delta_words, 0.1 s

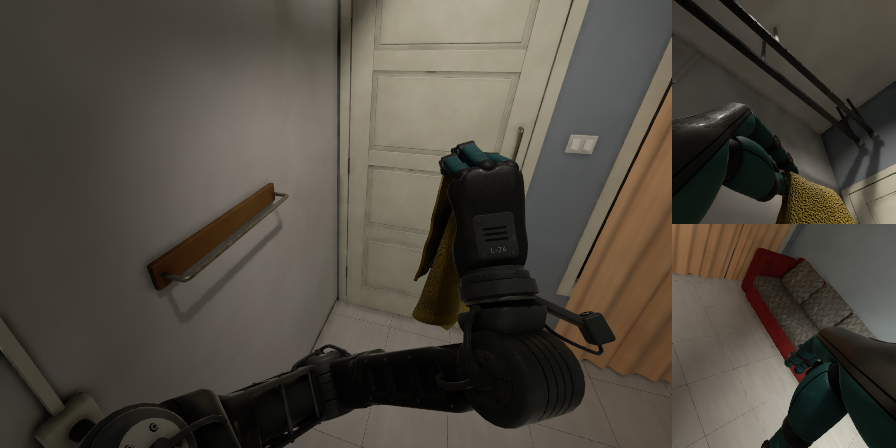R 394 453 -249, 0 100 0, 96 0 27, 96, tips 15 -12 123, 21 106 124, 4 106 125, -13 107 122. L 160 115 352, 6 -8 99, 19 98 7, 0, tips 11 -43 124, 22 -53 126, 3 -56 129, -12 -47 122. Base. Head 74 29. Camera 1678, 0 48 88, 100 0 0

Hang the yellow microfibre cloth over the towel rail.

R right 0 tipaway 0 L left 36 up 8 away 46 ccw 8t510462478i496525487m503519489r500499500 B500500500 E499500
